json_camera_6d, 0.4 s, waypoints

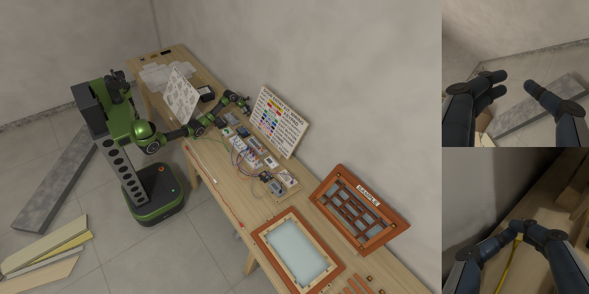R 226 -262 1876, 63 69 35, -30 64 -71, 0, tips 0 -6 142, 12 0 143, -12 16 147. L -1014 -560 2056, -96 7 25, 25 -6 97, 22, tips 0 20 145, 12 -20 147, -12 -19 147. Base. Camera 1360, 0 -62 -79
{"right": {"position": [0.226, -0.262, 1.876], "rotation": [0.715, -0.342, -0.610, -0.301, 0.636, -0.710], "gripper": 0.000, "thumb": [0.000, -0.006, 0.142], "index": [0.012, 0.000, 0.143], "middle": [-0.012, 0.016, 0.147]}, "left": {"position": [-1.014, -0.560, 2.056], "rotation": [-0.087, -0.995, -0.040, 0.249, -0.061, 0.967], "gripper": 0.022, "thumb": [0.000, 0.020, 0.145], "index": [0.012, -0.020, 0.147], "middle": [-0.012, -0.019, 0.147]}, "base": [0.000, 0.000, 0.000]}

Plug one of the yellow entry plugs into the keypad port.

{"right": {"position": [0.214, -0.292, 1.849], "rotation": [0.715, -0.341, -0.610, -0.302, 0.636, -0.710], "gripper": 0.000, "thumb": [0.000, -0.002, 0.141], "index": [0.012, -0.001, 0.143], "middle": [-0.012, 0.002, 0.141]}, "left": {"position": [-1.014, -0.559, 2.056], "rotation": [-0.087, -0.995, -0.040, 0.249, -0.060, 0.967], "gripper": 0.022, "thumb": [0.000, 0.019, 0.145], "index": [0.012, -0.020, 0.147], "middle": [-0.012, -0.020, 0.147]}, "base": [0.000, 0.000, 0.000]}
